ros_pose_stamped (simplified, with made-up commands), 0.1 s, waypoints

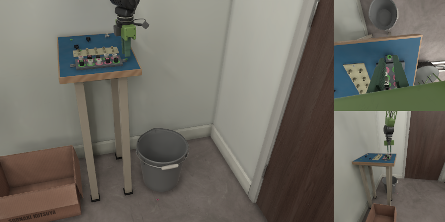R 936 -152 824, -2 0 -100, -58 -81 1, 20. Camera -46 -848 1401, 73 37 -58, 47 -88 4
pose: {position: {x: 0.9360, y: -0.1525, z: 0.8245}, orientation: {x: 0.952, y: -0.306, z: -0.011, w: 0.004}}
gripper: {position: 0.0199}

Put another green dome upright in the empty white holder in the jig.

pose: {position: {x: 0.9358, y: -0.1530, z: 0.8204}, orientation: {x: 0.947, y: -0.320, z: -0.002, w: 0.001}}
